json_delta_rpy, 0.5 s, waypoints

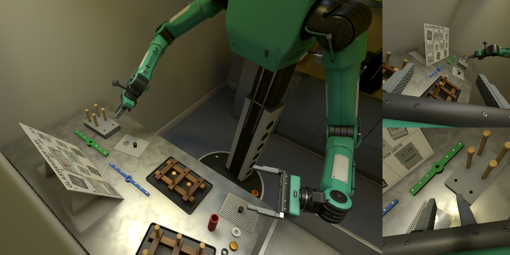R 606 -368 164, 58 -23 -78, -37 -93 -1, 35. L 466 361 317, 57 -82 -11, -77 -57 29, 110. Base. Camera 844 482 848, -49 -55 -68, -79 61 7

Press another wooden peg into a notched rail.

{"right": {"position": {"x": 11.4, "y": -112.1, "z": -18.5}, "rotation": {"roll": -0.3, "pitch": -0.1, "yaw": -12.1}}, "left": {"position": {"x": 0.0, "y": -0.2, "z": 0.0}}}
